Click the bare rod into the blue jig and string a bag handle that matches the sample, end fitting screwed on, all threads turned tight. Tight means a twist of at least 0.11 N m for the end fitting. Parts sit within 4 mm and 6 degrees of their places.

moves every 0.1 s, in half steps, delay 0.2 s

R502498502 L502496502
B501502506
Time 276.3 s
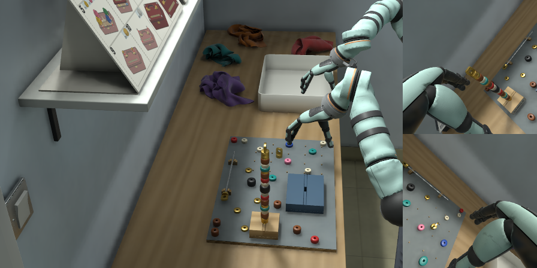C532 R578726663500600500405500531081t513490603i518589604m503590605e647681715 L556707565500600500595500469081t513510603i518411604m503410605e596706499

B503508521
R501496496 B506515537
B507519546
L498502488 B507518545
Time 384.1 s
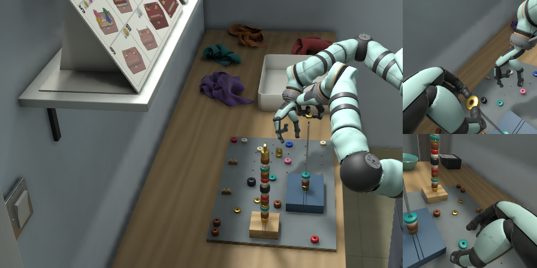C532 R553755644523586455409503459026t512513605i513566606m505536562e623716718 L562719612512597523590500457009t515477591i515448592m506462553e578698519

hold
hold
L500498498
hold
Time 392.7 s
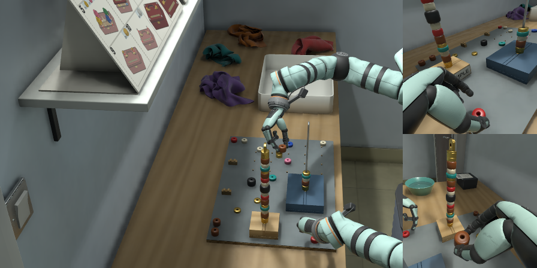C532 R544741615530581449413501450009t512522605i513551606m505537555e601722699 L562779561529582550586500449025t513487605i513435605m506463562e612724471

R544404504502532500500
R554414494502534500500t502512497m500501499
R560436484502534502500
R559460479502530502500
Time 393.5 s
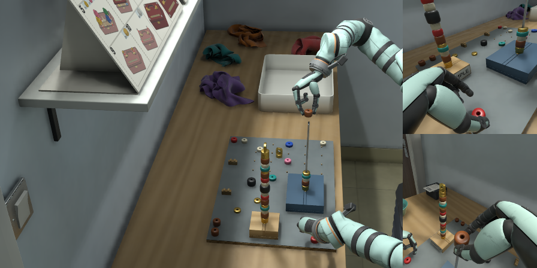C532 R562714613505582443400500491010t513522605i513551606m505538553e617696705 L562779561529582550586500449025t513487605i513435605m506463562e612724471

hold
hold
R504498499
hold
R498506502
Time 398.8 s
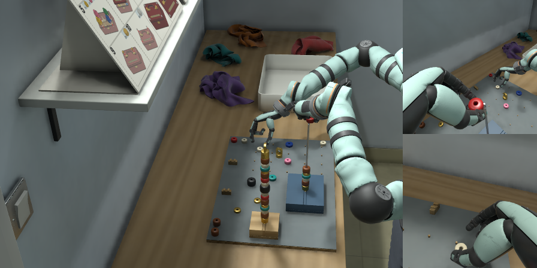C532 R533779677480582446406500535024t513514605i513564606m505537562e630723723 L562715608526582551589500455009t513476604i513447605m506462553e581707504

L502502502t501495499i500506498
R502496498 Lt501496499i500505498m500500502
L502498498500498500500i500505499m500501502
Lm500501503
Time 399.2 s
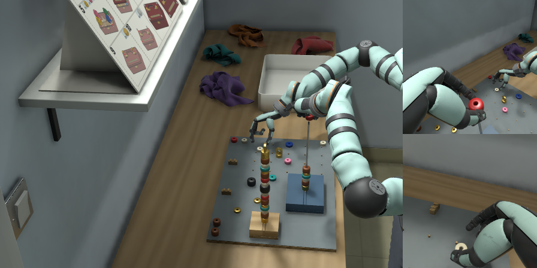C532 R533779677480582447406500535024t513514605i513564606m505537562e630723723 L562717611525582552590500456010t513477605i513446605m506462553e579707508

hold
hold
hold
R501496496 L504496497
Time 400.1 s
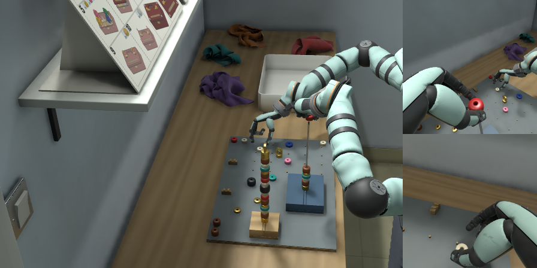C532 R533779676480582446406500535024t513514605i513564606m505537562e629723723 L562717611524582552590500457010t513477604i513446606m506463556e579707508

L502506500
L502516500
L502518500
L502518498
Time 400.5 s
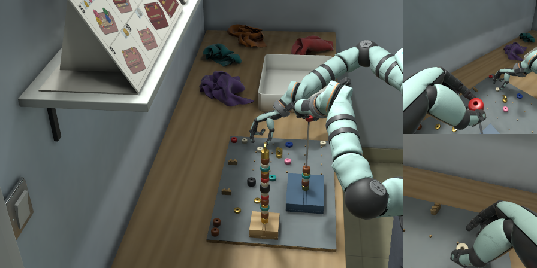C532 R533779676480582446406500535024t513514605i513564606m505537562e629723723 L562718611524582552590500457010t513477604i513446606m506463556e579707508

L502520498
L502524498
L502544500
L502564500
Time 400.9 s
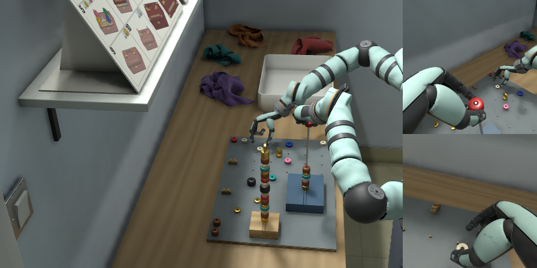C532 R533779676480582446406500535024t513514605i513564606m505537562e629723723 L562724611524582552590500457010t513477604i513446606m506463556e579710507

L502578498
L502584498
L502586498
L504584499
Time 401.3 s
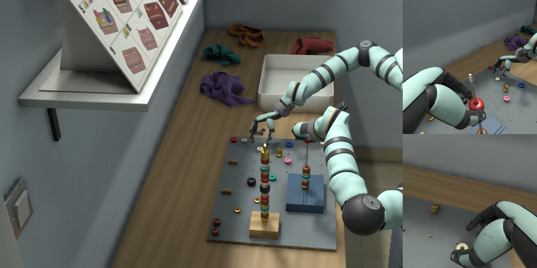C532 R533779676480582446406500535024t513514605i513564606m505537562e629723723 L562738611524582552590500457010t513477604i513446606m506463556e578717505

L504570499
L502552500
L502526498
L504506497
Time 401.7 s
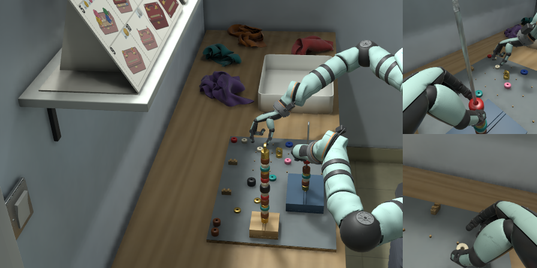C532 R533779676480582447406500535024t513514605i513564606m505537562e629723723 L562756611524582552590500457010t513477604i513446606m506463556e577729504

hold
hold
hold
Re496524501
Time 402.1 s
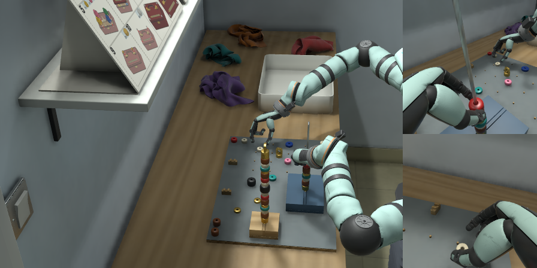C532 R533779676480582446406500535024t513514605i513564606m505537562e629723723 L562758611524582552590500457010t513477604i513446606m506463556e577730503

Re501542504
R502498498e503550504
Re502552502 L502496500
Re502558500
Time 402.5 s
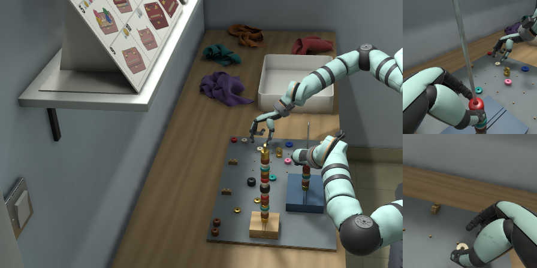C532 R533779676480582447406500535024t513514605i513564606m505537562e630728723 L562758611524582552590500457010t513477604i513446606m506463556e577730503

Re502562498
Re501564494
Re500568490
Re499562486
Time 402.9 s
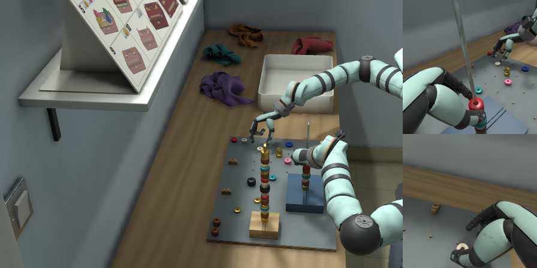C532 R533779676481582447406500535024t513514605i513564606m505537562e632739724 L562758611524582552590500457010t513477604i513446606m506463556e577730504

Lt500496499i501506498
hold
hold
R502496500
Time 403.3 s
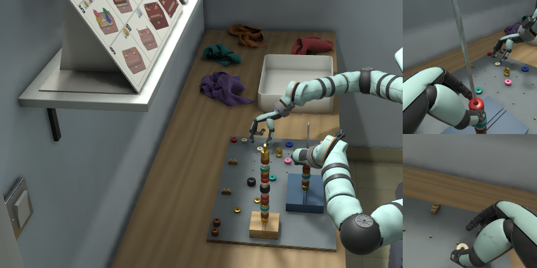C532 R533779676480582446406500535024t513514605i513564606m505537562e632750722 L562757611524582552590500457010t513477604i513446605m506463556e577730504

hold
R502504500t500505500i500494500 Lt500498500i500503500
R502516500 Lt500499500i500499500
R502526500t500505500i500494500 L497496486t500501500
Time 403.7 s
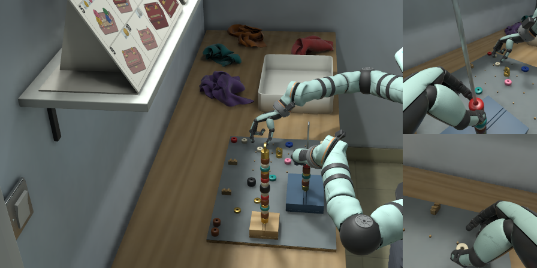C532 R533779676480582446406500535023t513515605i513563606m505537562e632750722 L562757611524582552590500457010t513477604i513446605m506463556e577730504

R502528500498502502500t500505500i500494500 L487490466502500502500t500502500i500499500
R502520500t500504500i500494500 L477484441501496506500t500503500i500498500
R504508497500500500500t500504500i500494500 L472478420501492508500t500507500i500492500m500500502
Rt500505500i500493500 L472476406500488508500t500511500i500488500m500500504
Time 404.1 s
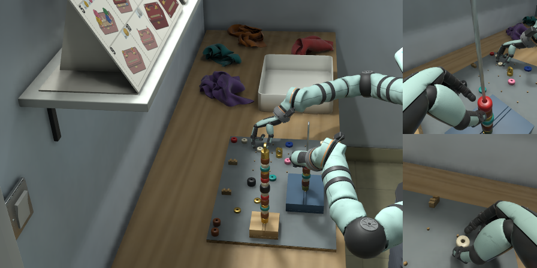C532 R533785677479582446407500536014t513520605i513557606m505537562e633753722 L560756606523582552590501457012t513479604i513445605m506463556e579729500

Ri500493500 L473476401498486509500t500509500i500489500m500500504
Rt500501500i500497499 L473480401497486507500m499500504
Rt500505498i501494497m500500499 L471482402496486503500
R503484495500498500500t501510497i502490496m500500497 L462484407492486500500m500500502
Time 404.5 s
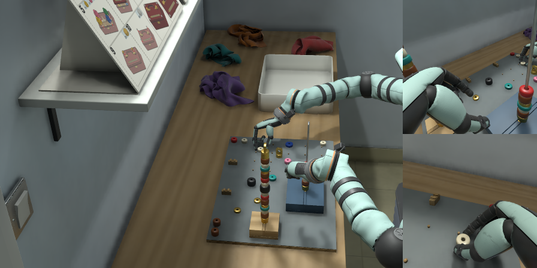C532 R533786676480582446406500535009t513523605i513552607m505537562e633753722 L553752586513583554594507466027t513488605i513434605m506463559e592724485

R506462489502494500500t501512496i502489496 L446486419487486496500
R511442473502490500500m500500497 L439488438486486492500m500500501
R518426454500486500500m500500497 L444490462488486492500
R525418440500482500500 L460494483491490496500
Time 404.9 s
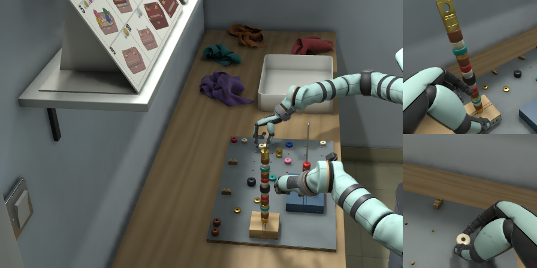C532 R534781674481582446405500533008t513523604i514550605m505537560e633752722 L543749566509586549597504476029t513489605i513432605m505463562e604718477

R530418435502482500500m500500497 L483496495
R532420435502482500500
R534420432500484500500
R534420432500486500500m500500498
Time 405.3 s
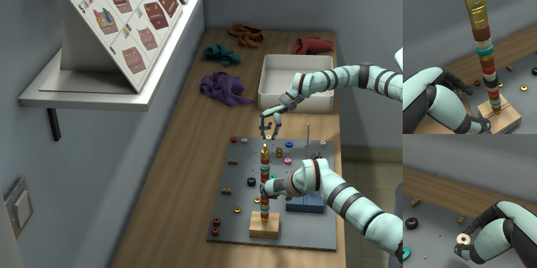C532 R541762660489583445402499519008t513524604i514550605m505537556e628742722 L536749563509588546598500481029t513490604i513432605m505463562e600718479

R534422434500486498500
R534420434500486498500
R534420434498488500500m500501498
R535420436498490500500
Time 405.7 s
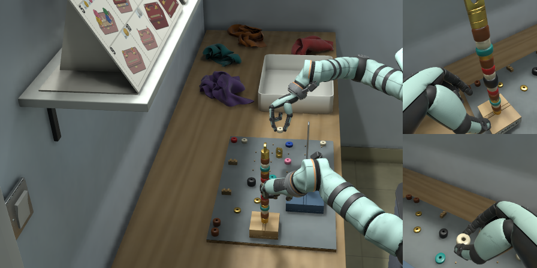C532 R547747647494583445401500510008t513524604i514550605m505537555e624736720 L536749563509589546598500481029t513490604i513432605m505463562e600719479

R534420434500490500500
R532422433500490500500
R532424431498490498500
R531430429498490498500
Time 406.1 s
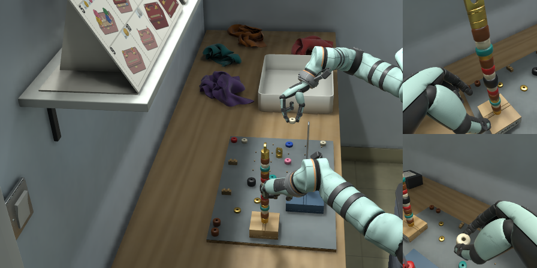C532 R555728630499583444400500502008t513524604i514550605m505538553e614724713 L536749563509589546598500481029t513490604i513432605m505463562e600719479

R531436427498488500500e458466453
R527456438498490500500e463480456
R518486456498494500500e477496474
R512500475
